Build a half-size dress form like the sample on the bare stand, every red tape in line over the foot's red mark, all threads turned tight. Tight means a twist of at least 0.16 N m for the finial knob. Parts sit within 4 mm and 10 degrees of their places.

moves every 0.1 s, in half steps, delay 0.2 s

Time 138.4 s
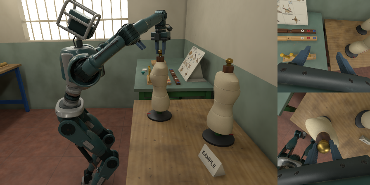C521 R532556550500600500571500430032e487519493 L510560656568571480471500404076e417567690

R502502500502594500500
R502500498502594500500
R502500498504594500500
R502500498504594498500
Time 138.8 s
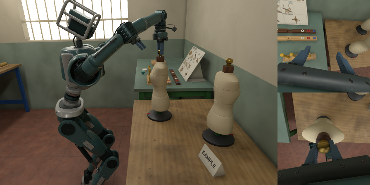C521 R532556550500600499508499400032e485517494 L509560656568571479471500404076e417567690

R502500500504592498500
R502500498504592498500
R502502498504594498500
R502502498504594496500
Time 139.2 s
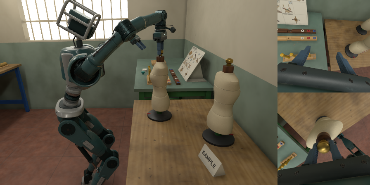C521 R532556551499600499442499419032e483514496 L510560656568571479471500404076e417567690

R502502498502594496500
R502500498502594498500
R502500498502594498500
R500500498502592498500
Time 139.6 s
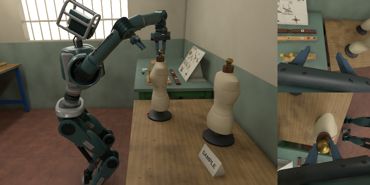C521 R532556551499600500403499477032e481511497 L510560656568571479471500404076e417567690

R500500496500578498500
R500500496500542498500
hold
hold
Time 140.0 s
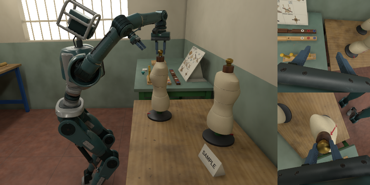C521 R532556551499600500407499537032e479509498 L510560656568571479471500404076e417567690

R500500500500500500500
hold
hold
hold
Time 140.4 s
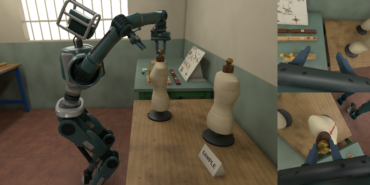C521 R532556551499600501408499539032e479509498 L510560656568571479471500404076e417567690

R498498498500498500510
R498500498
hold
R500500500
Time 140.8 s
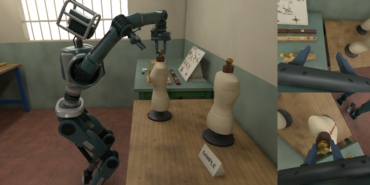C521 R532556551499600501408499539042e479509498 L510560656568571479471500404076e417567690

hold
R500500498498472498500
R500500498498428498500
R500502498498400500500
R500502500498394500500
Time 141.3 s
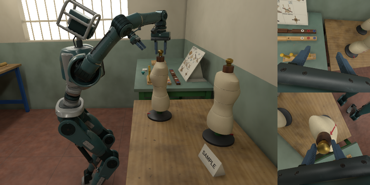C521 R532556550500600500403500523042e480510497 L510560656568571479471500404076e417567690

R500502500498394500500
R500500500498392500500
R500500500498392500500
R500500500498392500500e510512496
